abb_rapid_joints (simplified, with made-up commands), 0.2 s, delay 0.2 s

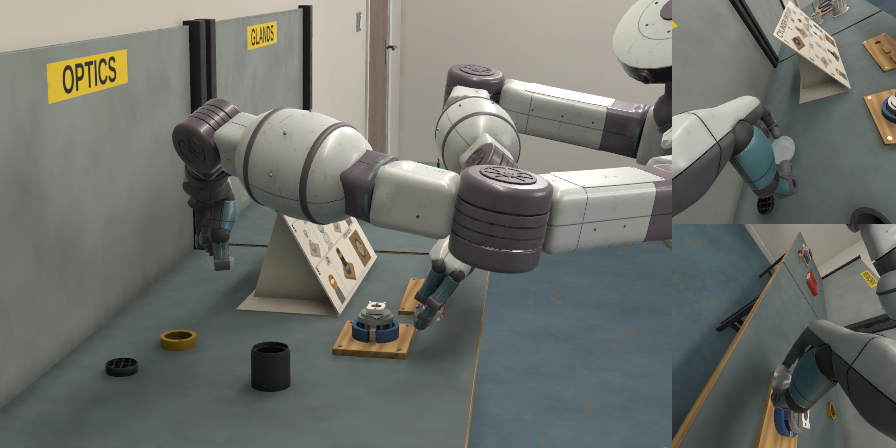R joints 136 9 -99 121 55 -56 30, 528 282 69, 42 -1 -91, 2 100 0, 26, tips 21 25 153, 22 87 155, 9 55 80. L joints 131 60 -85 77 114 -71 -43, 838 414 154, 0 0 -100, -54 84 0, 27, tips 25 -26 133, 25 -91 134, 9 -56 79. Torso joints 278. Base. Camera 148 1928 600, 30 -93 -22, -95 -31 1
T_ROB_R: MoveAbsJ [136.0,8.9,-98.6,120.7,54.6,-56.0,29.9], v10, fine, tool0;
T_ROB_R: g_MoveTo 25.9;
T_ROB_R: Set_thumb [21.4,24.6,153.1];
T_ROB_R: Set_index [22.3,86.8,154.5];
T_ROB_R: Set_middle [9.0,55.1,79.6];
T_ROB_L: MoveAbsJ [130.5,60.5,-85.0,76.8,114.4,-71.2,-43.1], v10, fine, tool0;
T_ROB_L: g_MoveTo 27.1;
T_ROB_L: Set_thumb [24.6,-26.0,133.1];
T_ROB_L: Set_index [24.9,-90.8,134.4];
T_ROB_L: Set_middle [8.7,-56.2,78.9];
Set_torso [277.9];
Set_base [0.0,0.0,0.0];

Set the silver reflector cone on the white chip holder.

T_ROB_R: MoveAbsJ [132.5,7.7,-94.8,110.4,74.1,-51.2,23.4], v300, fine, tool0;
T_ROB_R: g_MoveTo 10.6;
T_ROB_R: Set_thumb [22.3,38.1,150.5];
T_ROB_R: Set_index [23.9,73.2,151.3];
T_ROB_R: Set_middle [9.1,55.1,79.4];
T_ROB_L: MoveAbsJ [130.2,60.5,-85.1,76.7,114.5,-70.9,-43.2], v10, fine, tool0;
T_ROB_L: g_MoveTo 12.0;
T_ROB_L: Set_thumb [25.3,-30.3,132.1];
T_ROB_L: Set_index [25.6,-86.0,133.2];
T_ROB_L: Set_middle [8.7,-56.3,78.9];
Set_torso [280.8];
Set_base [0.2,-0.1,0.0];
